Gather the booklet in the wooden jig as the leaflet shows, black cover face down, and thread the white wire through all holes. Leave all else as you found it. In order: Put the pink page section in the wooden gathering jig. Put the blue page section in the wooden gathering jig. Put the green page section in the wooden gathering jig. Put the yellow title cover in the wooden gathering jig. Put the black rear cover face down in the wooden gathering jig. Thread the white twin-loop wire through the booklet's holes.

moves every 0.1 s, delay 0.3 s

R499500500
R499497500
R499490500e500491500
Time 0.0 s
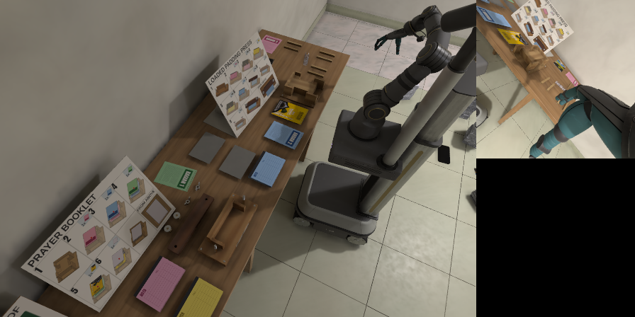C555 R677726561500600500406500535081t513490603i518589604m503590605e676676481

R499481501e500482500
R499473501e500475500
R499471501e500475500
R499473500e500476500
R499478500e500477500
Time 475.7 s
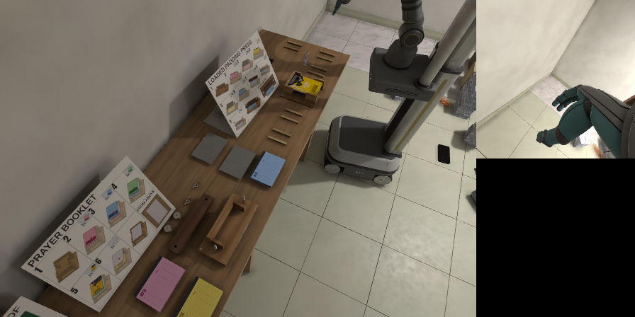C555 R640743680479597513540496592051t513507605i518571605m503571606e683659596

B508456571
B508454575
B508452578
B509450581
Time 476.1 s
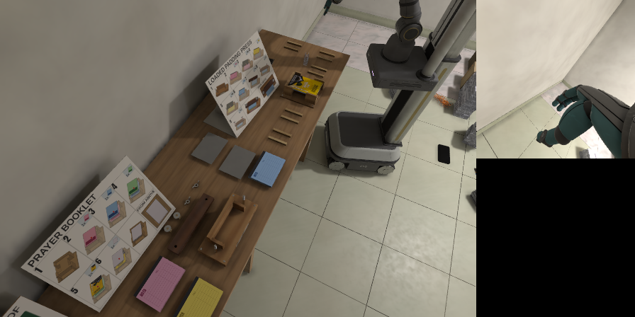C555 R625743680477597509523496597051t513507605i518571605m503571606e683659605

B509448583
B510447585
B510447586
B510447587
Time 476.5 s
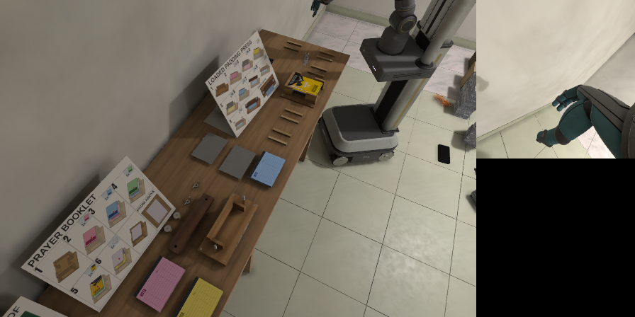C555 R606743675475597504500496600051t513507605i518571605m503571606e679659615

B510447587
B510446587
B509447586
B509448584
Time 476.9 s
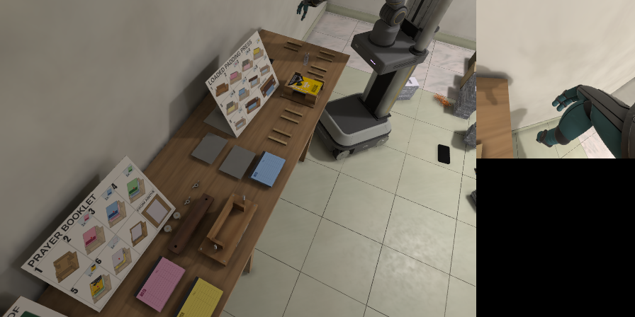C555 R589743667475597498478496598051t513507605i518571605m503571606e673659625

B509450582
B509451580
B508453576
B508455572
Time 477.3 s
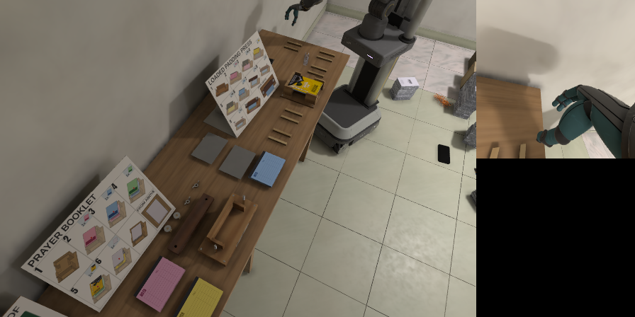C555 R572743653477597492454497589051t513507605i518571605m503571606e664659634

B507458568
B507460564
B506463559
B505467554
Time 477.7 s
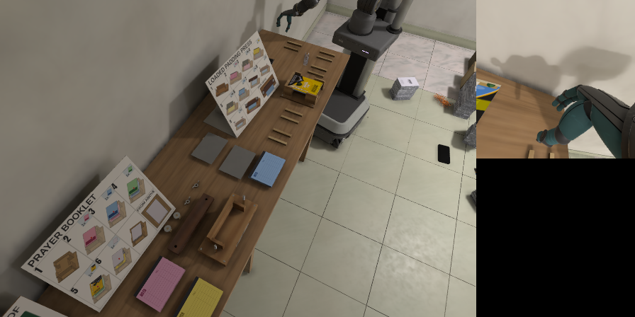C555 R560743635480597486433497574051t513507605i518571605m503571606e654659639

B504471548
B504474542
B503478535
B502482528
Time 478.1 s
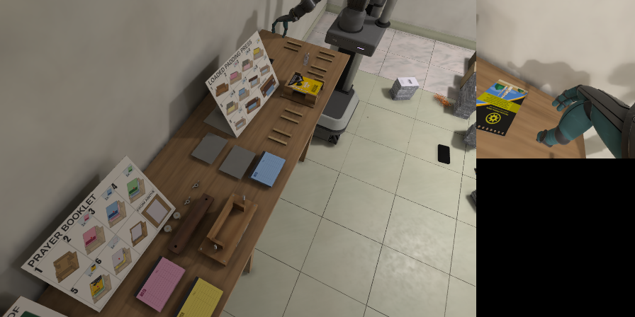C555 R554744621482597483421497561051t513507605i518571605m503571606e646659642

B502487522
B501491515
B500495508
hold
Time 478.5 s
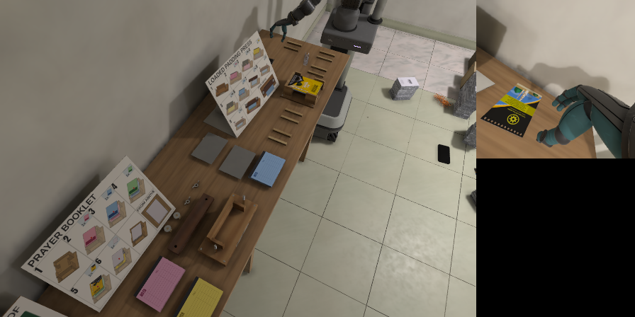C555 R551744612484597481415497553051t513507605i518571605m503571606e641659643

hold
hold
hold
R493509480
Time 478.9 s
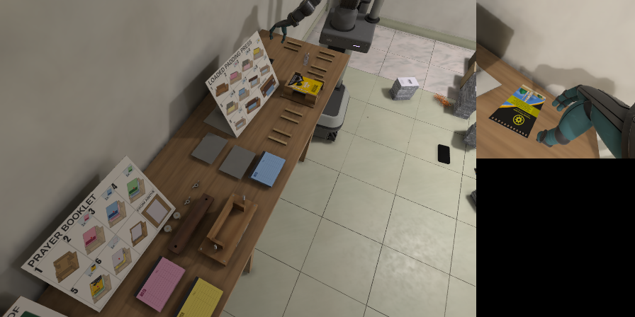C555 R551744610485597481413497550051t513507605i518571605m503571606e640659643

R488518459
R484526444
R484527443
R484527444500500500500
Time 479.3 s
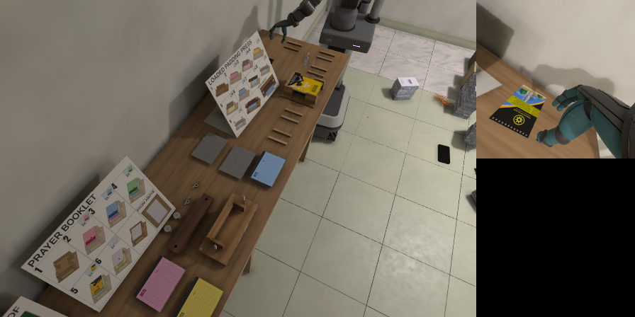C555 R551744608485597480414496550051t513507605i518571605m503571606e639660642

R485528447
R488536461
R493542477
R497539492
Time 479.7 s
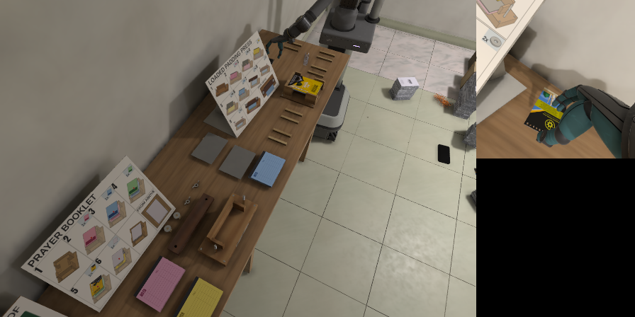C555 R545754587485597481414497550051t513507605i518571605m503571606e632673626

R501529500
R504515505
R506506508
R508502510
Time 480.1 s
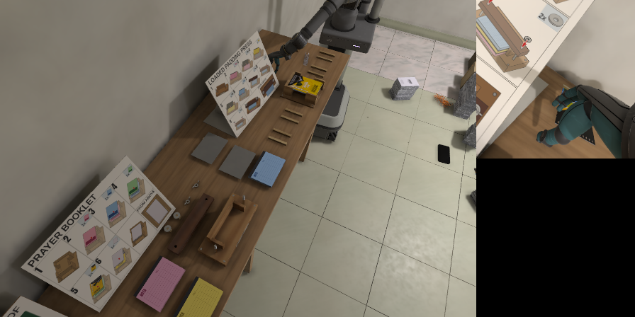C555 R542768577485597481414497550051t513507605i518571605m503571606e627686618

R509501510
R511501512
R514501515
R515501518
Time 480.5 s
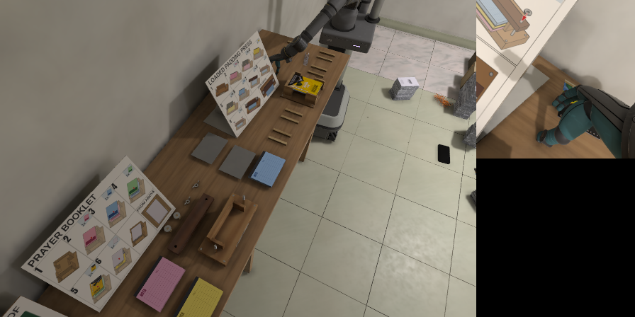C555 R544772579485597481413496550051t513507605i518571605m504571605e628686617

R516501520
R514501521
R514501522e509487507
R512501522
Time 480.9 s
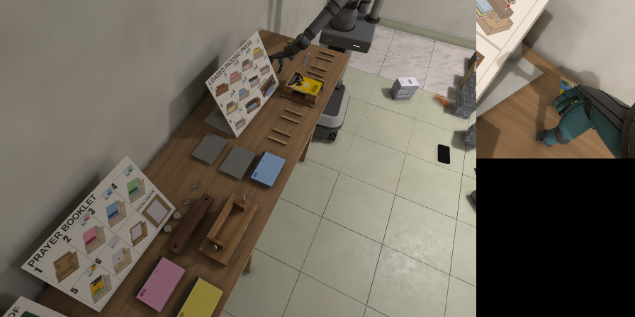C555 R548772584485597481413496550051t513507605i518571605m504571605e632682618

R511501523
R510501523
R510501524
R508501524
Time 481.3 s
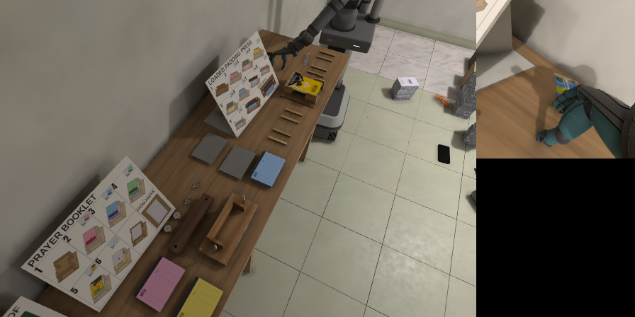C555 R553772592485597481413496550051t513507605i518571605m504571605e636677620

R507501525
R505501525m499501500
R505501526
R503501526
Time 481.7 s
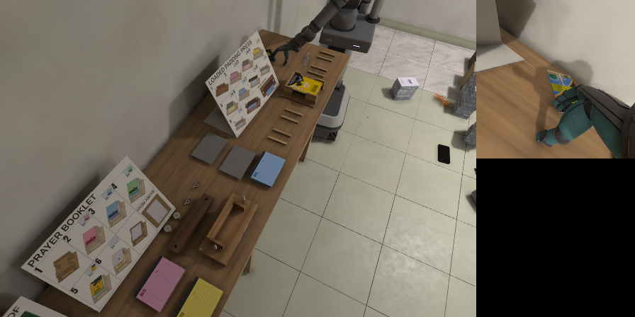C555 R557772600485597481413496550051t513507605i518571605m504571605e640674622

R502501525
R501501525
R500501525t499501500
R499501526
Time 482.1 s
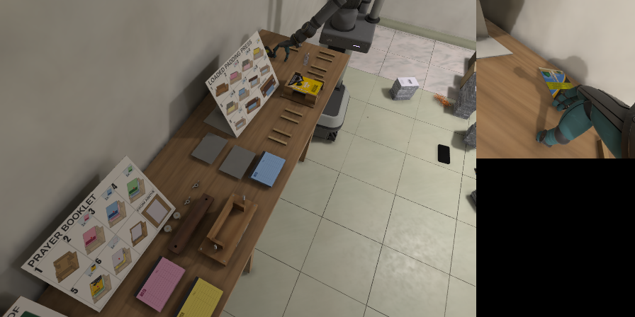C555 R559772609485597481413496550051t513507605i518571605m503571605e643672623

R497499524m500502501
R497489513
R498477501
R498465492m500499500
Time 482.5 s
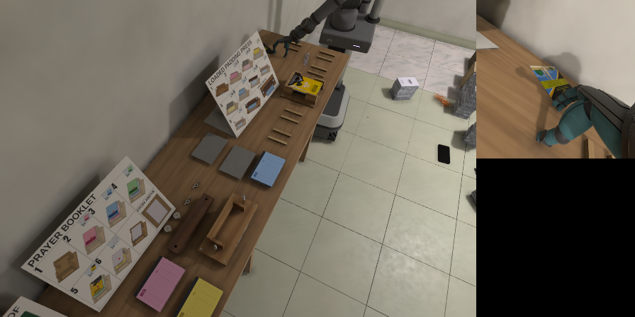C555 R559772618485597481413497550051t513507605i518571605m503571605e644672623

R498461490
R498471493e499482529
hold
hold
